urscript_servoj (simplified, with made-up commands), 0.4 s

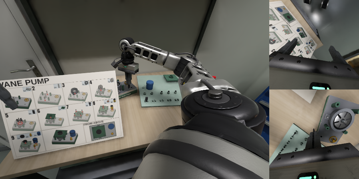R joints 70 72 -57 92 -96 104 -79, 427 -438 132, -1 0 -100, 99 10 -1, 3. L joints 108 18 -76 90 -72 109 -103, 402 39 288, 0 0 -100, 0 100 0, 110. Torso joints 428. Base. Head -52 36. Camera 94 -69 437, 50 -64 -59, -79 -62 0
right: servoj([1.2163, 1.2603, -0.9936, 1.5977, -1.6710, 1.8157, -1.3784])
right: rq_move(249)
left: servoj([1.8902, 0.3210, -1.3243, 1.5724, -1.2507, 1.9042, -1.7980])
left: rq_move(0)
set_torso([0.428])
set_base([0.000, 0.000, 0.0000])
set_head([-0.9083, 0.6287])

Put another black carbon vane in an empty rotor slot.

right: servoj([1.3678, 0.9361, -1.0664, 1.2497, -1.7996, 1.8524, -1.9429])
right: rq_move(255)
left: servoj([1.8894, 0.3207, -1.3245, 1.5731, -1.2503, 1.9035, -1.7969])
set_base([0.000, 0.000, 0.0002])
set_head([-0.9070, 0.6285])
